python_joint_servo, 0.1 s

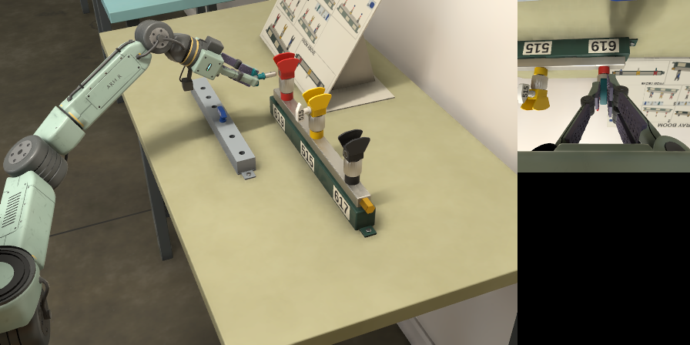R joints -81 95 63 63 -102 -65 22, 812 468 147, 82 -6 -57, 7 100 0, 10. Torso joints 615. Base. Camera 385 -838 921, 25 75 -61, 94 -35 -5
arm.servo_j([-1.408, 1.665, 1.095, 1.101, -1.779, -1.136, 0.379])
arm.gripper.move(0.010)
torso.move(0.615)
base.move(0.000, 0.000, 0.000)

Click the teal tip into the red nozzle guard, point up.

arm.servo_j([-1.394, 1.668, 1.095, 1.083, -1.777, -1.137, 0.386])
arm.gripper.move(0.000)
